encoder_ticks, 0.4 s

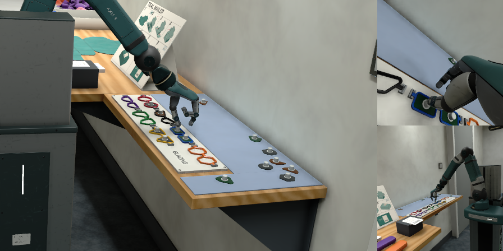R joints 98 11 128 -1 1, 7 -493 37, 0 -10 -100, -15 -98 10, 11, tips 15 29 124, 15 66 125, 6 44 74. Torso joints 485. Base. Camera -1652 192 653, 87 -37 -33, -35 -93 11
3162,2169,3500,2040,2057,11,15,29,124,15,66,125,6,44,74,485,0,0,2048

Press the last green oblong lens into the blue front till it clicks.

3161,2171,3470,2061,2033,14,17,25,125,15,67,126,6,43,74,485,0,0,2048
